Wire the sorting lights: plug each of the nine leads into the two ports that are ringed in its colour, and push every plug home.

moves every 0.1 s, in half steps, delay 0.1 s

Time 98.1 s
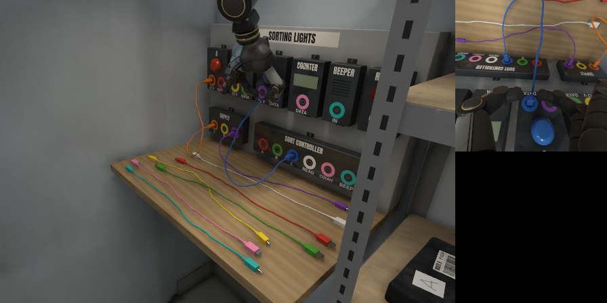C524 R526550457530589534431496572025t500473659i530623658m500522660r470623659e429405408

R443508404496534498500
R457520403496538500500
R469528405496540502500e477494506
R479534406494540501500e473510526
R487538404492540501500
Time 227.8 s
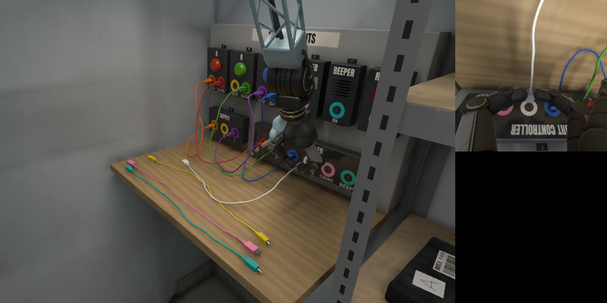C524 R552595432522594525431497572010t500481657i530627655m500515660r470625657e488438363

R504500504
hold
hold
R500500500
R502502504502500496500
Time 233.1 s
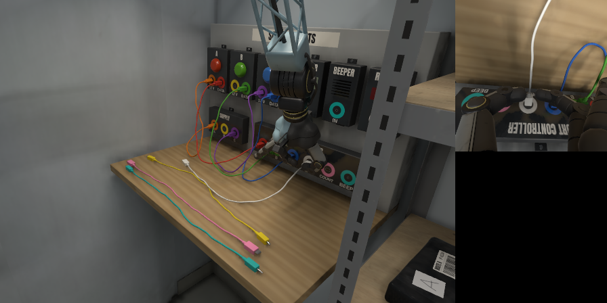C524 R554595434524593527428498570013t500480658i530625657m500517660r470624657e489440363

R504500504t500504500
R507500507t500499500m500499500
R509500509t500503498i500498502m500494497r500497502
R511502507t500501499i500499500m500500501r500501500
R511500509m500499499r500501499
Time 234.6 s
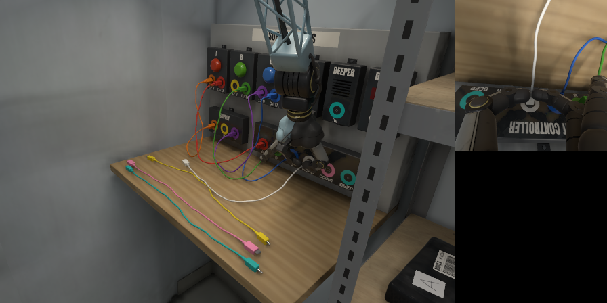C524 R557596435523593527428498570001t500486655i530615665m500511660r470616664e490443362

Ri500495503r500492505
R514500517
Ri500499501m500492496r500492505
hold
Ri500504498r500492505
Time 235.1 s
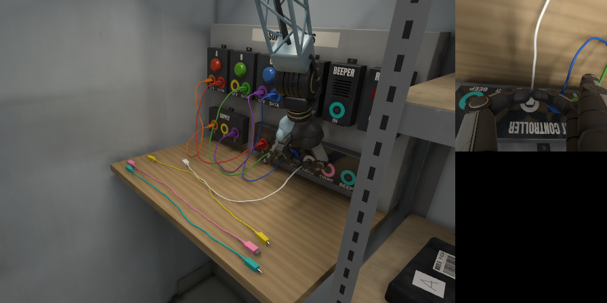C524 R557596435523593527428497570001t500486655i530604673m500511659r470614665e491443362

Rr500492505
Rt500502501
Ri500499500r500492505
Ri500497501
Ri500497502r500494504
R511500511t500501500i500500501m500496498r500496502
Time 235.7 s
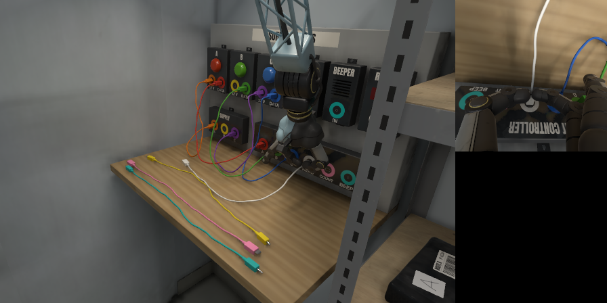C524 R557596435523593528428497570001t500486655i530606671m500511660r470613666e491443361

R504500504500500500500t500499500i500502499m500499500r500501500
R500500500m500501500r500501500
Rt500499500r500499500
R493496489498500500500t500498500i500502499m500502500r500499500
R483490472498504500500t500497500i500502499m500503500
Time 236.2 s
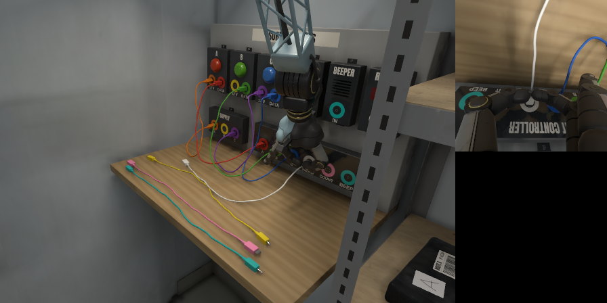C524 R556596435523593528428496570002t500486654i530602674m500511660r470613665e491443361

R463482450500510502500t500494501i500503498m500506500r500502499
R440472434502518502500t500493502i500512492m500508500r500506496
R423472426504522504500t500495502i500511492r500507496
R417474428504524504500t500497502i500517487r500507495
R414478429504524504500i500513490r500506496
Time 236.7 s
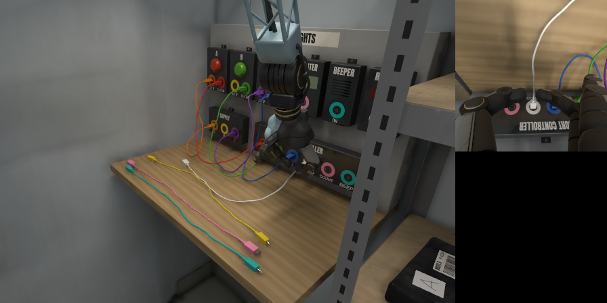C524 R545591423525593527437495577017t500479656i530610669m500519660r470618662e484428361

R412480429504526504500t500499501i500512491
R412482429504526504500i500508493
R415486425504528504500r500502499
R419492422504530504500i500503497
R424498418502534502500
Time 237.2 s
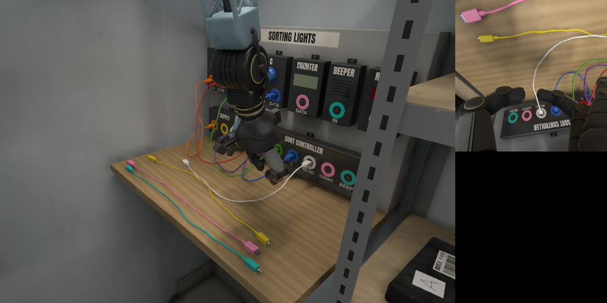C524 R524585405528593525456489589020t500477657i530623658m500520660r470624657e472412367

R436506413502536502500e478484518
R451512409500538502500r500501499e493496507
R471520407500538502500e506508503
R484526412500538500500e512518505
R496530421500538500500e518524504
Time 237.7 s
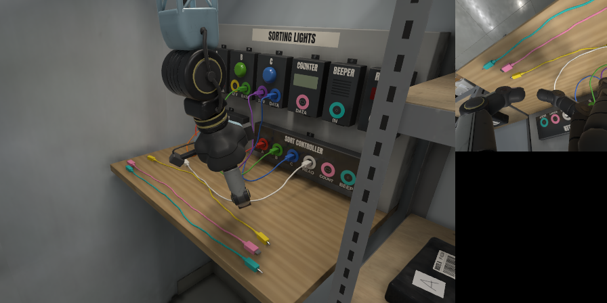C524 R509587382534593517487486598020t500477657i530625657m500520660r470623658e467409369

R505532426500540500500e522530502
R514532435500540500500
R517532445500540500500
R520528460498538500500
R519526472498538498500
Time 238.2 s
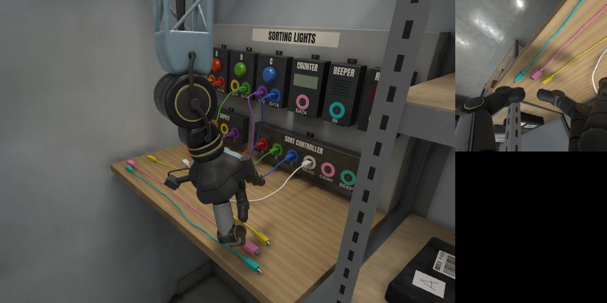C524 R510595364538592506521485597020t500477657i530625657m500520660r470623658e473416369

R517520492498538498500
R513514509498540500500
R510510525498540500500
R504510537498538498500
R502514546498538498500
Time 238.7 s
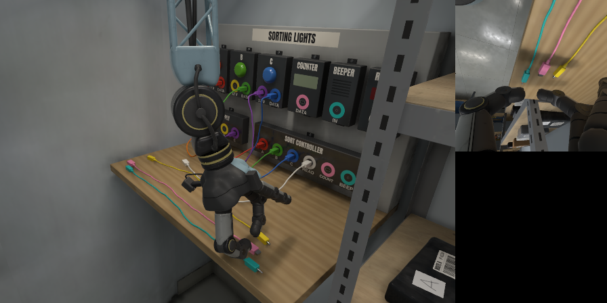C524 R514600362538592492553486584020t500477657i530625657m500520660r470623658e471422381

R499520552500538498500
R496528544500532498500
R497532526500520498500
R499526510498510498500
hold
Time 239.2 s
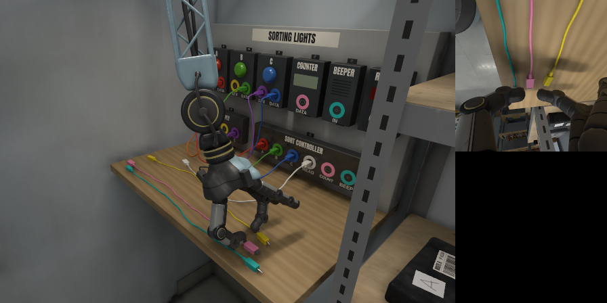C524 R514605372535592482574484565020t500477657i530625657m500520660r470623658e461431402

R498502502500500500500
R500498500
hold
hold
hold
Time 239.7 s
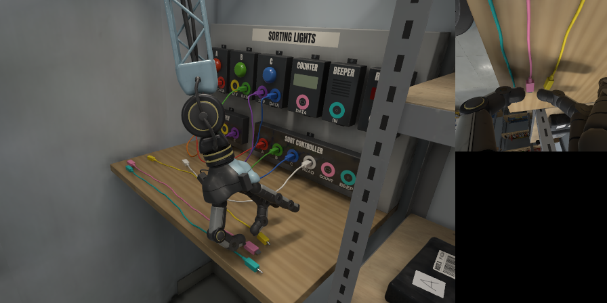C524 R514607373535592481575484564020t500477657i530625657m500520660r470623658e461433404

R498508504t500499500m500501500
R495518506500498500500
R495522506
R498520502
R500518498
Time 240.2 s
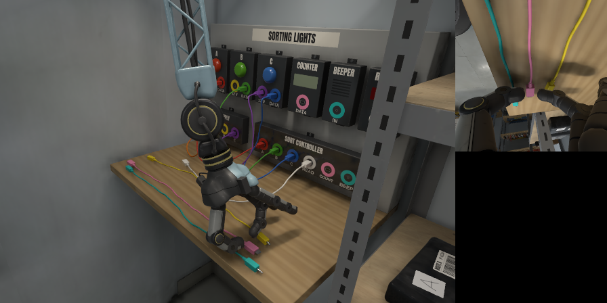C524 R514610374536592481575484565021t500477657i530625657m500521660r470623658e461435404

R500516498
R502510500
Rt500498502
hold
Rt500498503
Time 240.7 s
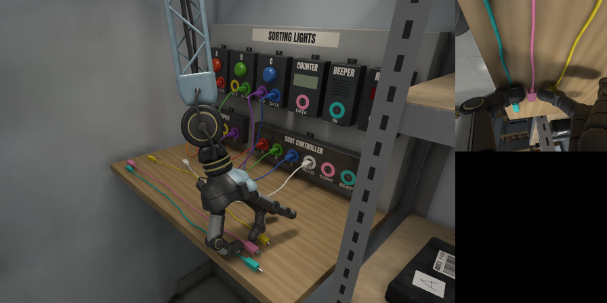C524 R514612373535592481575485565020t500477656i530625657m500521660r470623658e462438405

Rt500497503
Rt500497504
hold
Rt500502502m500497500
R500506500t500503501m500495500
Rt500503501
Rt500503501m500495500
Rm500501500
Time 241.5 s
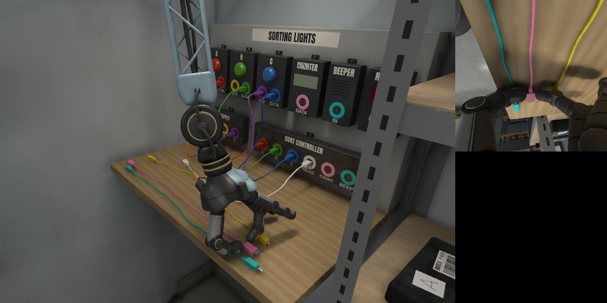C524 R513612373535592481575485565014t500479656i530625657m500517660r470623658e462438405

Rt500498501m500499500
Rt500505498i500497503m500487494r500499500
Rt500513494i500493506m500476486r500496503
R502504502t500519490i500493506m500470479r500493506
Ri500492506m500470479r500494505
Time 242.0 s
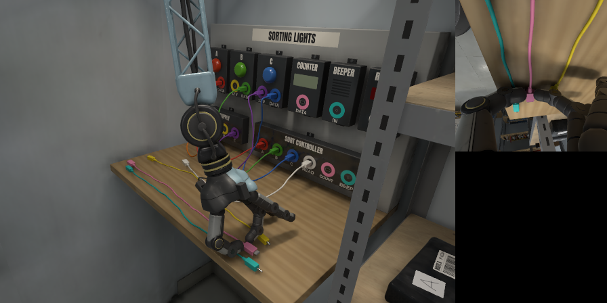C524 R513612373535592481575485565011t500480656i530620661m500514659r470617664e463438405

Rt500520489i500492506r500495504
Ri500492506r500495503
Ri500492505m500470479r500496503
Ri500492505r500497502
Ri500492505r500495503
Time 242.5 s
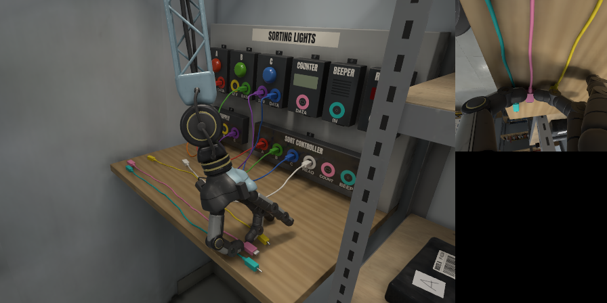C524 R513612373535592481575485565010t500481657i530608669m500514659r470610669e462437405

Ri500492505m500469479r500498501
Ri500492505r500498501
Rt500520488i500493504r500497502
hold
Ri500514490m500469478r500513491
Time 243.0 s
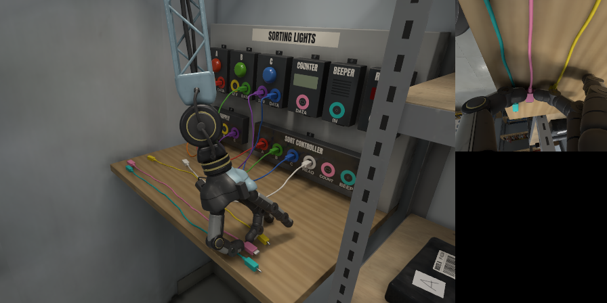C524 R513612373536592482574484565010t500481657i530604672m500514659r470605672e463437404

Ri500518487
Ri500518487r500512491
Ri500514489r500509493
Ri500507494r500507494
Ri500502498
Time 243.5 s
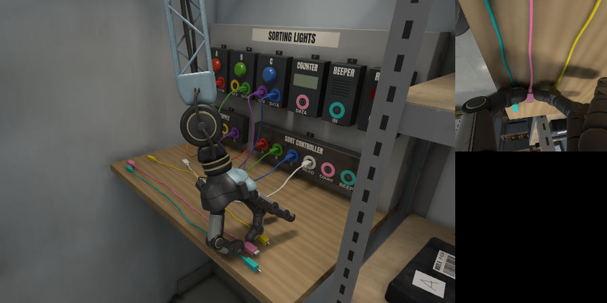C524 R513612373535592481575485565010t500481657i530625656m500514659r470618663e463437404

Rr500507494
hold
hold
hold
R501486494500496500500
R501466486500490500500
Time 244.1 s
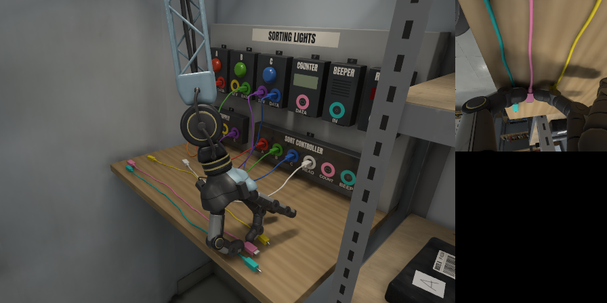C524 R513612373535592481574485565010t500481657i530626656m500514660r470625657e462437405

R501454468500478502500
R499456452500468502500
R501462446500462502500e548448394
R501466452500460502500
R498470464500460502500
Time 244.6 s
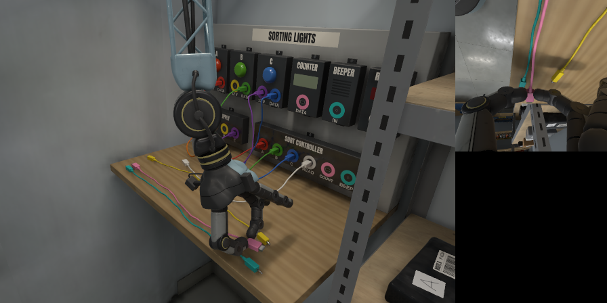C524 R513602364538592489557486581010t500481657i530626656m500514660r470625657e468426389

R495472473500460502500
R493470485500462502500
R494468497500462502500
R495468514500462502500
R497470526500460500500
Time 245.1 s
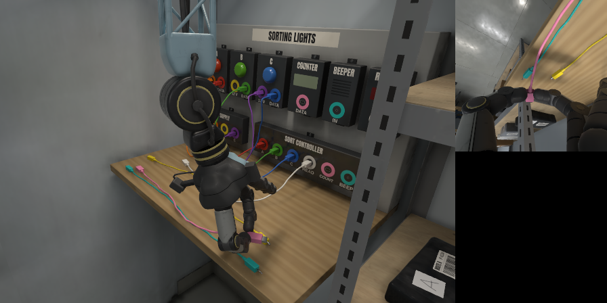C524 R512594360538593502526488596009t500481657i530626656m500514660r470625657e473416371

R500472536500460500500
R504472545500462500500
R511476553498462502500
R520480560498462500500
R532486567500460500500
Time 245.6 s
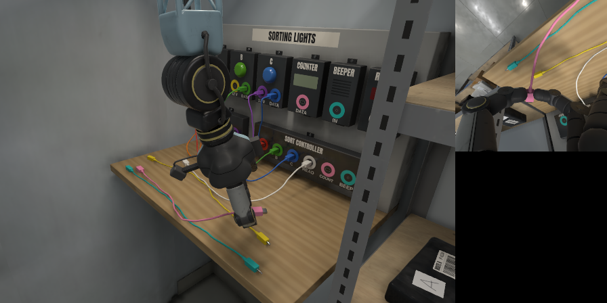C524 R513587371535593513491489599009t500481657i530626656m500514660r470625657e470409366

R543492573500462500500
R557500576500462500500
R566506581500462500500
R577512578500466500500
R581516574498468498500
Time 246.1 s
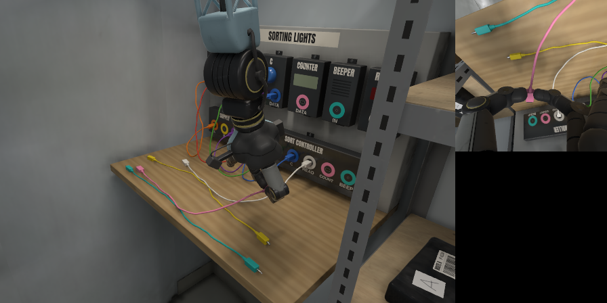C524 R526587391529593523459491591009t500481657i530626656m500514660r470625657e474411360

R583520572498472498500
R583520574500474498500
R588518571500478498500
R588518569500478498500
R586518571500480498500e547586472
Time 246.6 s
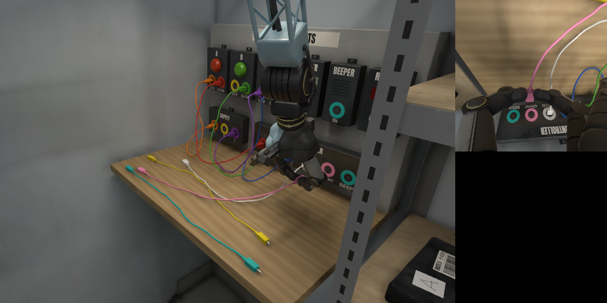C524 R548592409524593527439493579009t500481657i530626656m500514660r470625657e487427349

R582516568500484498500e540584484
R565512557502490498500e526566497
R543508536e516544502
R518502518e506520505
R505498507e502506502
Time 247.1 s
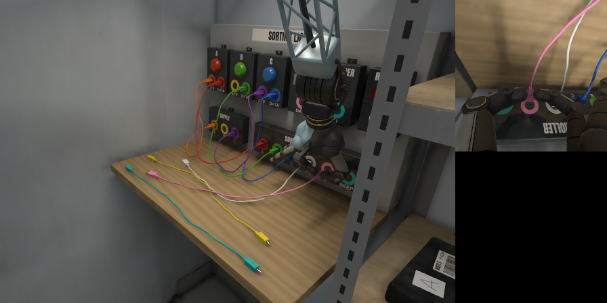C524 R564595422521593529431493572009t500481657i530626656m500514660r470625657e496445345

R500500502500500498500
hold
hold
hold
hold
R500500500502498498500
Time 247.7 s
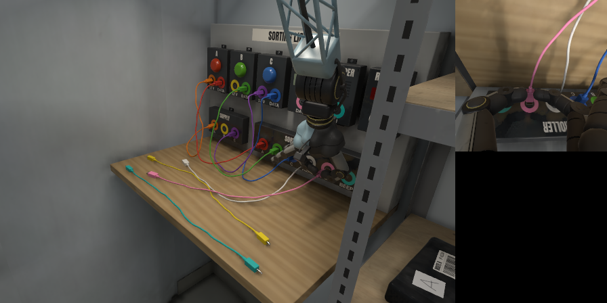C524 R565595423522593529431494572009t500481657i530626656m500514660r470625657e496446346

R500500504502498496500
R502500504502498496500
hold
R504500502
R504500502
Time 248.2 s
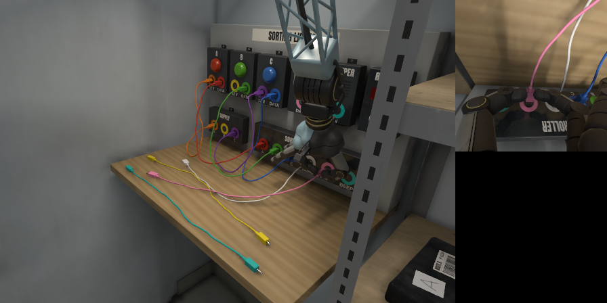C524 R565595424523592530430494571009t500481657i530626656m500514660r470625657e496446346

R506500505500498500500
R507500507
R509500507500496500500
R509500507500494500500
R509498507
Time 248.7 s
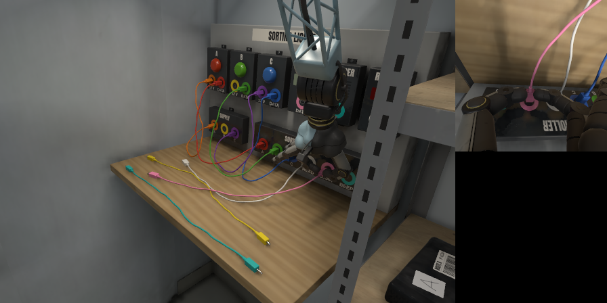C524 R566595425523592531429494570009t500481657i530626656m500514660r470625657e496448345

R509498509
R511498513
R513498513
R500500500500500500500
hold
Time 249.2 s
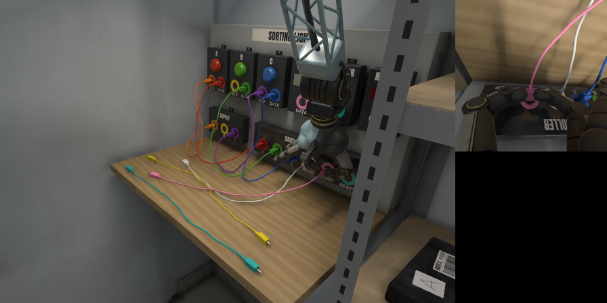C524 R568595426522592531427494568009t500481657i530626656m500514660r470625657e497450344

hold
hold
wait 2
R496500498t500518489m500471480
Rt500508495m500486492r500501499
Rt500499500m500499500r500501500
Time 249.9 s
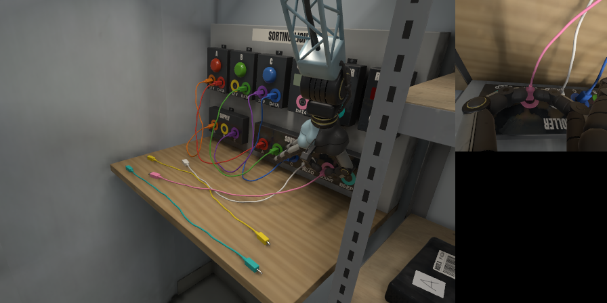C524 R568595426522592531427495568009t500481658i530626656m500514660r470625657e497449344

R494500495m500501500
R489502491t500499500
R483502486t500498500m500502500r500501499
R479502484t500497500m500502500
R481500484t500494500m500507500
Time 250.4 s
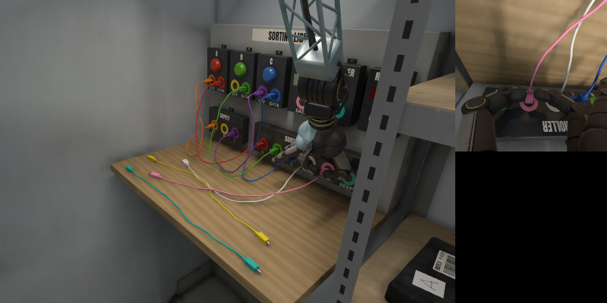C524 R565595424522593531427494569012t500480658i530626656m500515661r470623659e497448344

R487502491t500496500
Rt500498500i500499501
R498502500
Rt500501500m500500499
hold
Rr500503497
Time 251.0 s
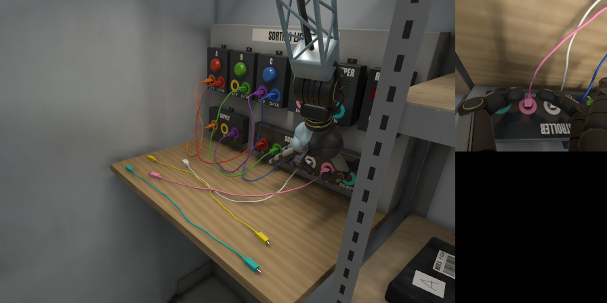C524 R563596422522593531427494568021t500477657i530625657m500521660r470623659e496446343

hold
Rt500503500m500497500r500502498
R500500500500498498500t500505500m500495500
hold
Rt500504500m500495500
Rm500495500
Rt500503500
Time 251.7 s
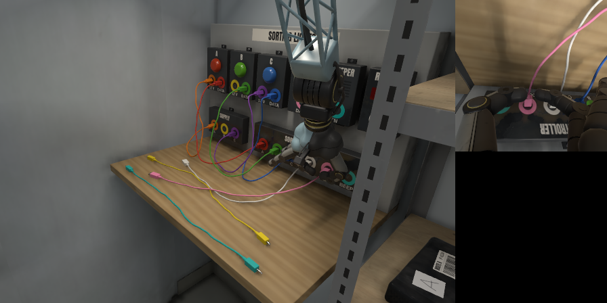C524 R563596422523592531427495568010t500481658i530625657m500515660r470622659e496446343

R502500502t500503500
R506500505t500501499m500498499
R509500509t500505497i500496504m500491495r500499500
R509502509t500502500i500499500m500500501r500503497
R509500509t500503499i500499501m500497499r500502498
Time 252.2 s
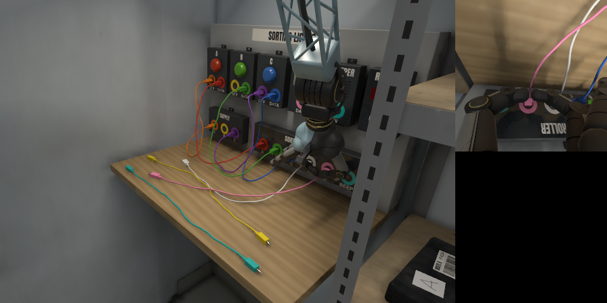C524 R565596423522592531427495568000t500485656i530623658m500508657r470619662e496447344

R511500509t500500502i500502498m500504503r500503497
R511500511m500503502r500503497
R511500513i500501499m500504502r500503497
R511498515t500499502m500502500r500507494
R511498513
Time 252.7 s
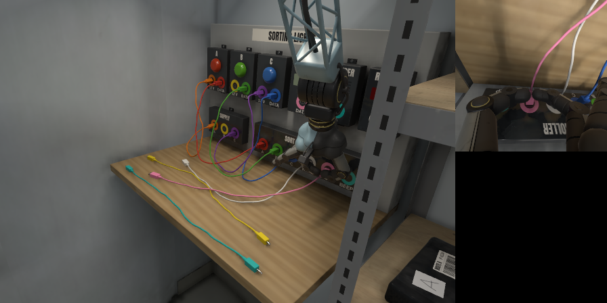C524 R566596424522593531427495568002t500487656i530624657m500512660r470618663e497449344

Rt500497503r500507493
Rt500497504r500503497
Rt500496504r500502498
Rm500499500r500503498
R511500515t500495505r500504496
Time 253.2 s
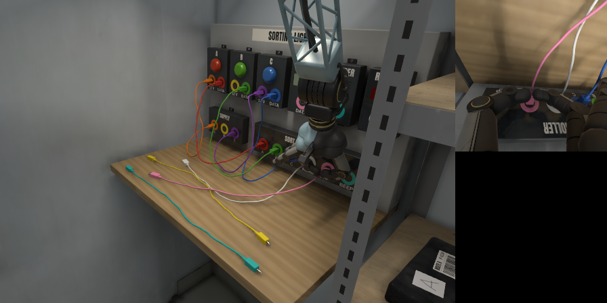C524 R566596424523592531427495568002t500488656i530625657m500513660r470622659e497449344

R512500517r500502498
hold
R514500519t500494506
R516500520
R518500522t500493506
Rt500492507
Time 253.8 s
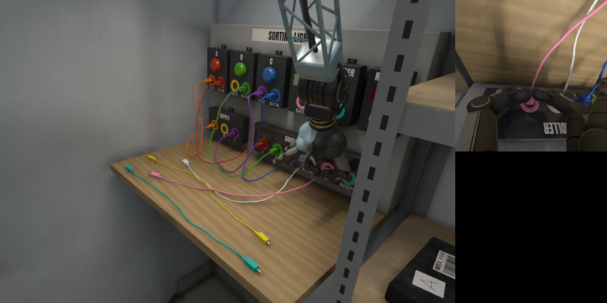C524 R566596424522592531427495568001t500488656i530625657m500512660r470625657e497449344

hold
Rt500491508
hold
Rt500490509
hold
Rt500489509
R513502515t500484509m500504500
R506502505t500479508m500508500
R502502498t500477508m500508500
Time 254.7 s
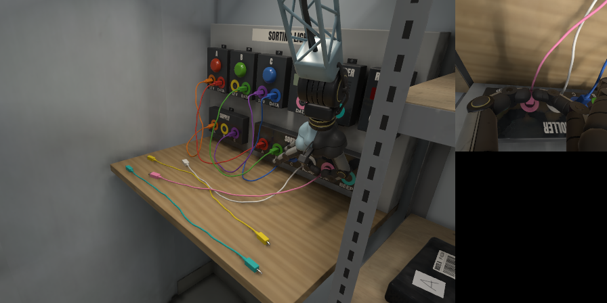C524 R566596424523592531427495568002t500487657i530625657m500512660r470625657e497449345

Rt500479506
R491498491t500498498
R474488475t500508495
R454482455500502500500t500511495
R434478439500504500500
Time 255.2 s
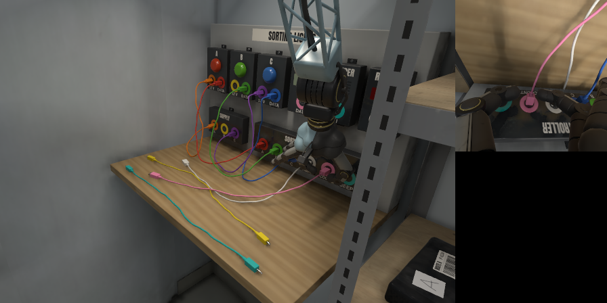C524 R565595422523592531427495568027t500470661i530625657m500520660r470625657e496446343

R418474432500506500500
R410472429500510502500t500502499
R410476429500514502500
R411478427498518502500
R410482429498522502500
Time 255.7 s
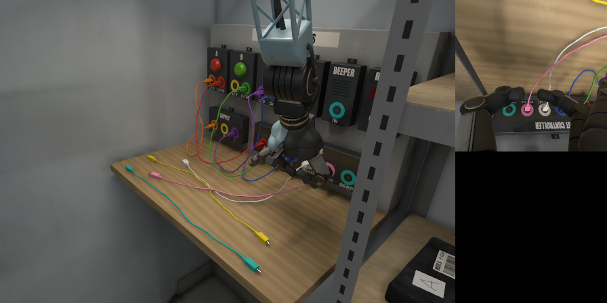C524 R545589405525592530432495573020t500477658i530625657m500520660r470625657e486425345

R408486431500528502500
R414494433500534502500
R426500437500538502500
R439504442498540502500
R451510443498540502500
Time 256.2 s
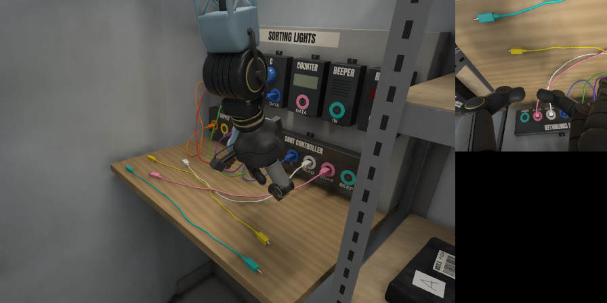C524 R523586388532592524453493588020t500477658i530625657m500520660r470625657e472411361

R459514444498540502500e479502548
R466518440498540500500e488510539
R472518439498540500500
R476518439498540500500
R480520442498540500500
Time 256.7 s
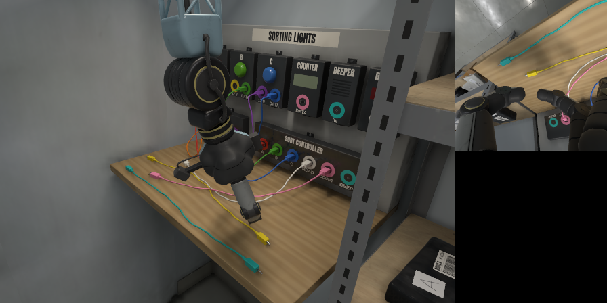C524 R513589373537592511487493599020t500477658i530625657m500520660r470625657e468411372

R482520442498540502500
R487520447498540502500
R493518451500540500500
R494518459498540500500
R499516470498540500500
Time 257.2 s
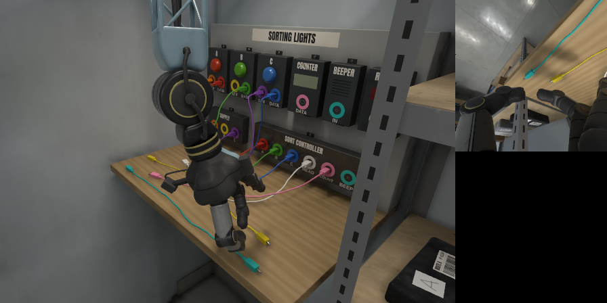C524 R509594359538592497522494597020t500477658i530625657m500520660r470625657e469416376

R504514484498540502500
R507512495500540502500
R509512507500540500500
R512514519498540500500
R515520530498540502500
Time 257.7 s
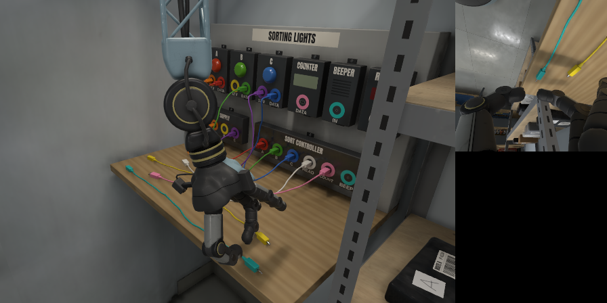C524 R510597354535593484555494583020t500477658i530625657m500520660r470625657e468421385

R517530534498540502500
R515538530500532500500
R508542521
R503534508500504500500
R502518502
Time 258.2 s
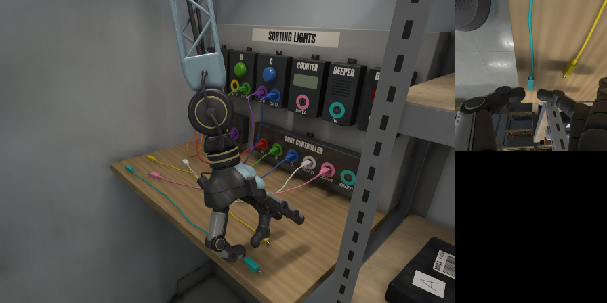C524 R513605361528593475576494564020t500477658i530625657m500520660r470625657e462432402

hold
hold
hold
hold
R498508500500504500500t500499500m500501500
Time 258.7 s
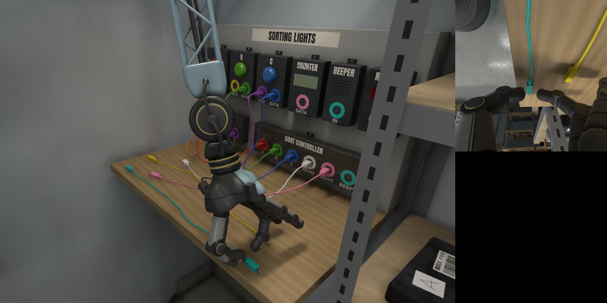C524 R514607361528593475576495564020t500477658i530625657m500520660r470625657e463434403

R496514500500508500500
R498520500m500501500
R500520500
R500518498
R500514500
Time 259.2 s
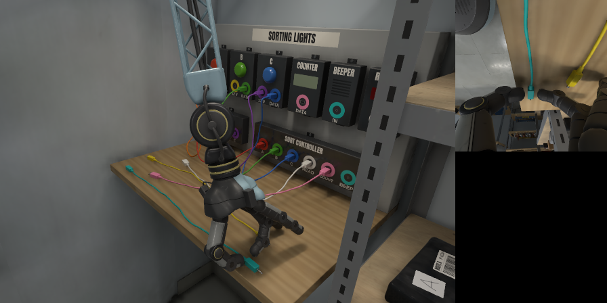C524 R513611361527593474579495562021t500477658i530625657m500521660r470625657e463438404

R500510500
hold
Rt500499501
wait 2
Rt500503501m500497500
Rt500504501m500495500
